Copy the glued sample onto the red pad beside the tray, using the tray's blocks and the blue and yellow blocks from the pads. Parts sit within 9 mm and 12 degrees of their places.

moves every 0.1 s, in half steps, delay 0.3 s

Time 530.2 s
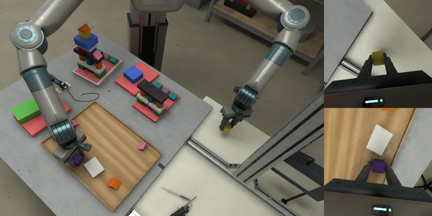C555 R435749344500600500452499412038e401641411 L609739390500600500599500516038e646621448

hold
R501494504
R500480502
R503462504
R509438509
R519420518
R537410535500502500500
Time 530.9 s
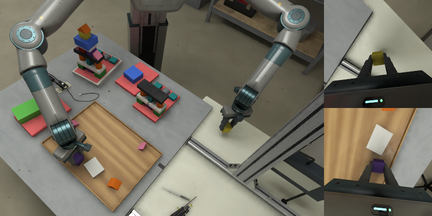C555 R435749344500600500452500412038e401641411 L609739390500600500599500516038e646621448

R558406553500504500500
R577414572502506500500
R590424585502506500500
R600436593502506500500e501472494
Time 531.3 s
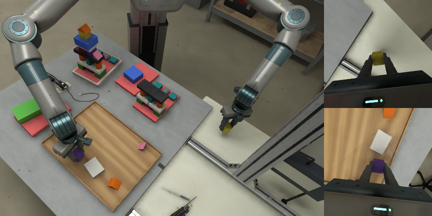C555 R438738346500600499452499413038e397634412 L609739390500600500599500516038e646621448

R604446597502506500500e511476488
R606454598502506500500
R606460598502506500500
R609462600502506500500
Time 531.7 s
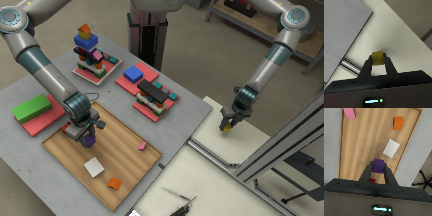C555 R451726358499600499449499414038e393628413 L609739390500600500599500516038e645621448

R609464600502506500500
R609464600502506500500
R609464600502506500500e564498463
R606464598502506500500e570500462
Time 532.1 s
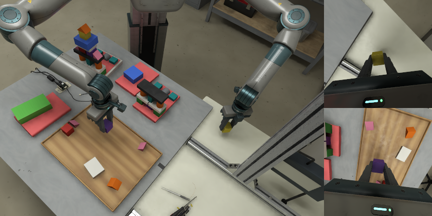C555 R466719371499600499446499416038e396626411 L609739390500600500599500516038e645621448

R606464598502508500500e579496459
R606464598
R606464598500506500500
R604468599500506500500
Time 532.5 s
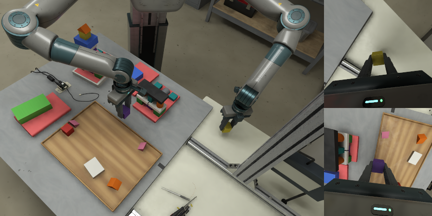C555 R486713389499600500443499418038e405626406 L609739390500600500599500516038e645621448

R600472595500506500500
R588478585
R577484572
R558494557
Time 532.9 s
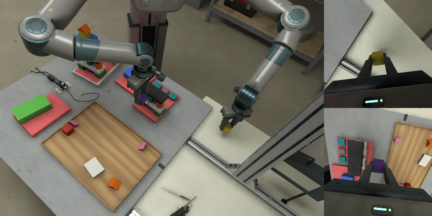C555 R503708404499600499440499420038e420626399 L609739390500600500599500516038e645621448

R542504541
R524506525
hold
R501500506500502498500
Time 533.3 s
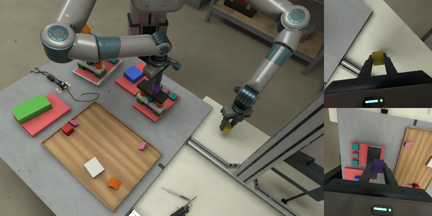C555 R516705416499600500438499421038e435628395 L609739390500600500599500516038e645621448

hold
hold
hold
R498514502
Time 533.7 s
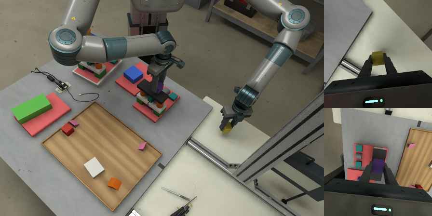C555 R519706419499600500438499421038e439629395 L609739390500600500599500516038e645621448

R496530503500498500500e494514503
R496536503
R496530501
R498518500
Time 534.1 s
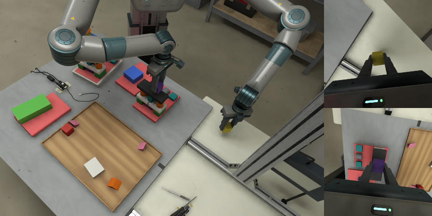C555 R519706419500600500438500422038e439630395 L609739390500600500599500516038e646621448

hold
R498504502
R498500502500500500515
hold
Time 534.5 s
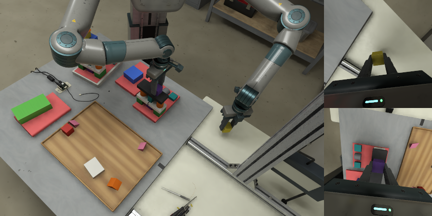C555 R519712419500600500439500421038e439632396 L609739390500600500599500516038e645621448

hold
hold
R498496502
R498482502
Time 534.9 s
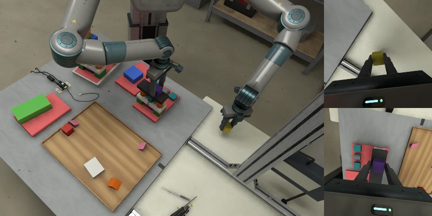C555 R519712419500600500439500421053e439633396 L609739390500600500599500516038e645621448

R498462502
R498436500
R492420499500502498500
R460426487500508498500
R422446474500516500500e409458513
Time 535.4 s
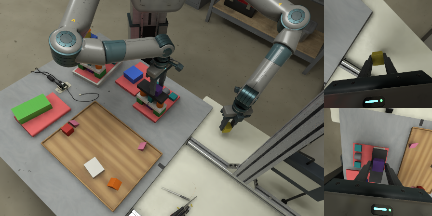C555 R519709419500600500439500421053e439632396 L609739390500600500599500516038e645621448

R392476462502528500500e379472527
R383500457502538500500
R383516457500546500500
R387524459500550502503
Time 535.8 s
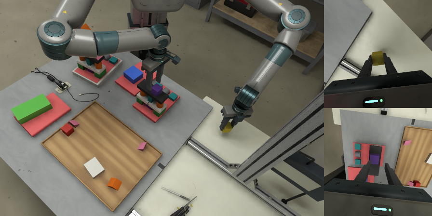C555 R512698417500600500435500424053e432624396 L609740390500600500599500516038e645621448

R390528461500552502500
R392530460500552502500
R392532460500552500500
R392534460498552500500e407506561
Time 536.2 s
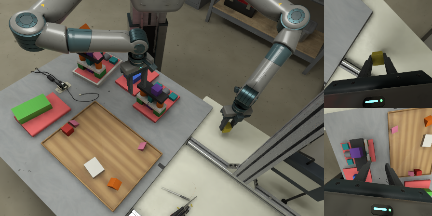C555 R494701410501600500418501443056e412623402 L609739390500600500599500516038e645621448

R392534460498552500500e415498560
R392534460498550502500e421498559
R392532460500550500500
R394532460500550500500
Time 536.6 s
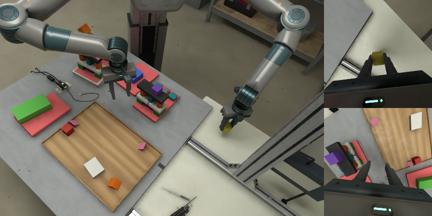C555 R479705404501600501406501466056e394625412 L609739390500600500599500516038e645621448

R394532460500552500500
R392532460498552502500
R392534460498552502500
R392536462498552502500
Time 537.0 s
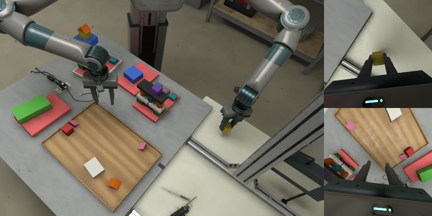C555 R461711397501600501400501494056e381625422 L609739390500600500599500516038e645621448

R396538462498552500500e465496541
R396540462498550500500
R400544461498550500500
R402550465500546500500
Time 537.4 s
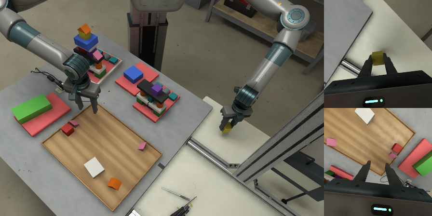C555 R444717390500600500403500523056e373626431 L609739390500600500599500516038e645621448

R413556470500538500500
R426558476500526500500
R449554483498514502500
R470544490
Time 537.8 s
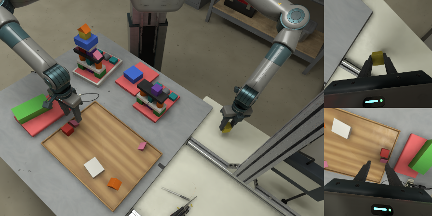C555 R425725383501600501414500552056e368625437 L609739390500600500599500516038e645621448

R487528496
hold
hold
hold
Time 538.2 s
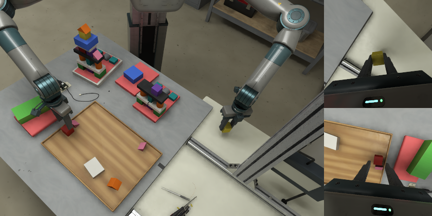C555 R417734380500600501419500559056e368628439 L609739390500600500599500516038e645621448

R501498504
hold
R500508502
R502524500500502500500
R502544500
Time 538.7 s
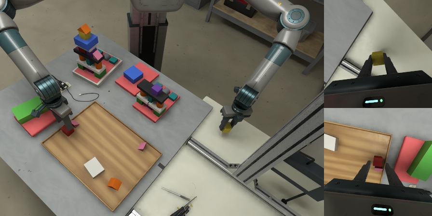C555 R417735380500600500419500559056e368629438 L609739390500600500599500516038e645621448

R504558501
R502558502
R502550502e518518483
R500532502e513512488
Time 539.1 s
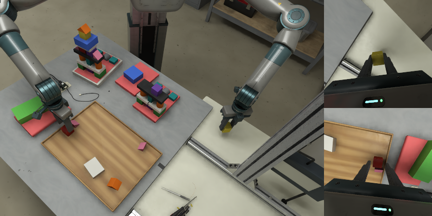C555 R417740379500600500420500559056e369630438 L609739390500600500599500516038e645621448

hold
R500504502
hold
R500498502500500500460
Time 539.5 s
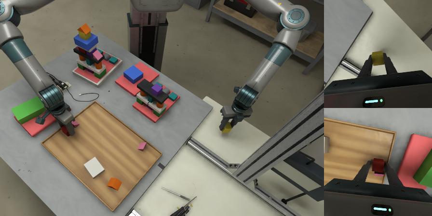C555 R417748379500600500420500559056e372634435 L609739390500600500599500516038e645621448

R500498502500500500460
R500498502500500500462
hold
hold
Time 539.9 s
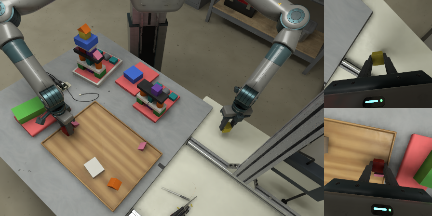C555 R417748379500600500420500559038e372634435 L609739390500600500599500516038e645621448

hold
R502488502
R502472502
R505450503
R507428505
R524414513500496500500
R550410527500486500500
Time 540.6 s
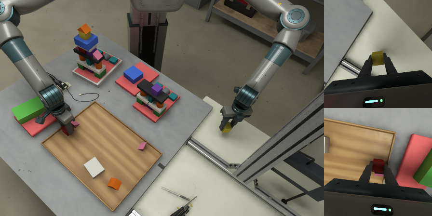C555 R417746379500600500420500559038e371634436 L609739390500600500599500516038e645621448

R574416538500472500500
R587428545500462500500
R591440546500454500500e515484476
R594450550502452500500
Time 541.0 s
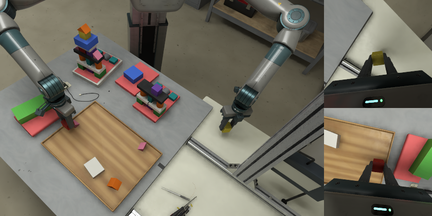C555 R421734382500600500417500556038e369629438 L609739390500600500599500516038e645621448

R594454550502450500500
R594456550502450500500
R594458550502448500500
R596460549502450498500
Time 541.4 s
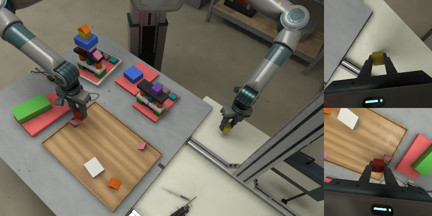C555 R436724389500600499406500534038e370626435 L609739390500600500599500516038e645621448

R596460549500450500500
R596462549500450500500e549500447
R596462549500450500500e559498442
R594462550502450500500e566494438
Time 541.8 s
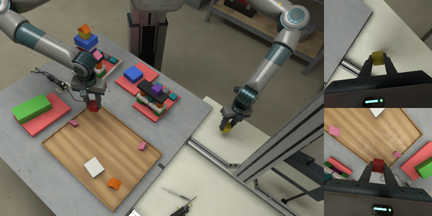C555 R451718396500600500400500506038e375626430 L609739390500600500599500516038e645621448

R596462549502450500500
R594462550502448500500
R596460549500448500500
R594462550500450500500
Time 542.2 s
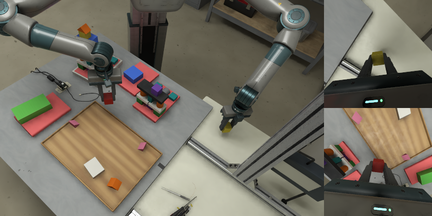C555 R466712404500600500402500478038e383626421 L609739390500600500599500516038e645621448

R596462549500450498500
R596464549500450498500e597488442
R596464549500450500500
R596466549500452500500
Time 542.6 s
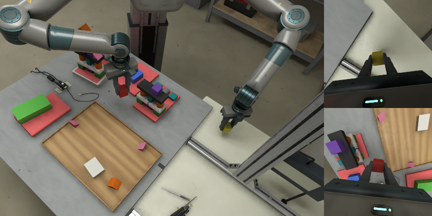C555 R479706411500600500411500455038e396626411 L609739390500600500599500516038e645621448

R592468550502458500500
R587474547502468500500
R574482540500480500500
R559492532
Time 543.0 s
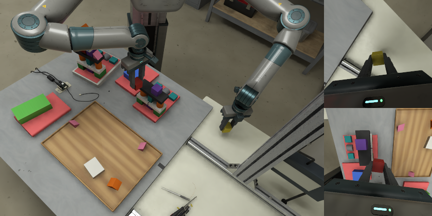C555 R497700419500600500429500430038e412624402 L609739390500600500599500516038e645621448

R539500523500496498500
hold
hold
hold
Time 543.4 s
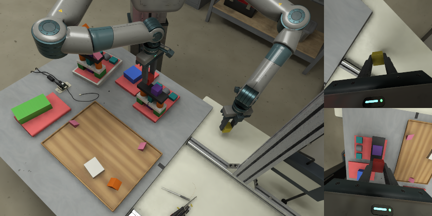C555 R509698425500600500438500422038e429624396 L609739390500600500599500516038e645621448

hold
hold
hold
hold
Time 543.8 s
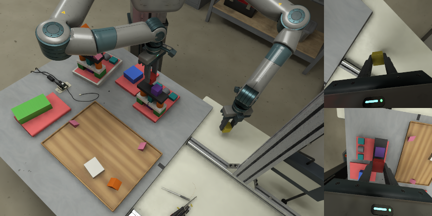C555 R511698426501600500438501422038e431625396 L609739390500600500599500516038e645621448

R496500503
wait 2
R498518502
R498538500498500502500
R498558500e503532504
R498562500
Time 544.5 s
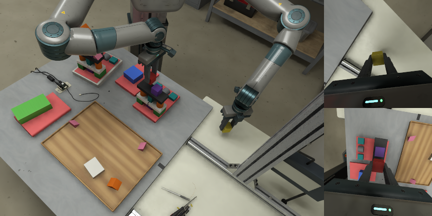C555 R510698426501600500438501422038e431625396 L609739390500600500599500516038e645621448

R498552502
R496536503
R498520502
R498510502
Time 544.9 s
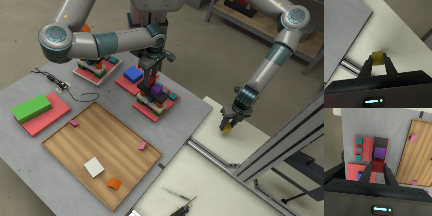C555 R510705426499600500438500422038e432629396 L609739390500600500599500516038e645621448

hold
R498502502500500500515
hold
hold
